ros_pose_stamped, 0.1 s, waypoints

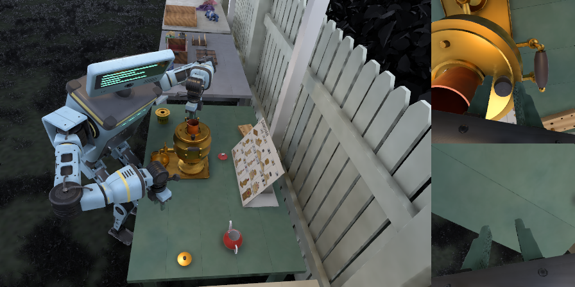R 470 -202 152, 0 0 -100, 97 -22 0, 34. L 347 243 289, 0 0 -100, -22 98 0, 30. Base. Camera 942 -732 1155, -31 68 -67, 87 49 9
right_pose: {position: {x: 0.4696, y: -0.2023, z: 0.1525}, orientation: {x: 0.782, y: 0.623, z: -0.001, w: 0.002}}
right_gripper: {position: 0.0340}
left_pose: {position: {x: 0.3471, y: 0.2430, z: 0.2888}, orientation: {x: 0.110, y: -0.994, z: -0.002, w: 0.001}}
left_gripper: {position: 0.0302}
base: {forward: 0.0000, left: 0.0000, turn_left: 0.000}

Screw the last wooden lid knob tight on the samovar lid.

right_pose: {position: {x: 0.4693, y: -0.2018, z: 0.1526}, orientation: {x: 0.785, y: 0.620, z: 0.004, w: -0.001}}
left_pose: {position: {x: 0.3470, y: 0.2428, z: 0.2894}, orientation: {x: 0.196, y: -0.981, z: -0.002, w: 0.002}}
base: {forward: 0.0000, left: 0.0001, turn_left: 0.000}
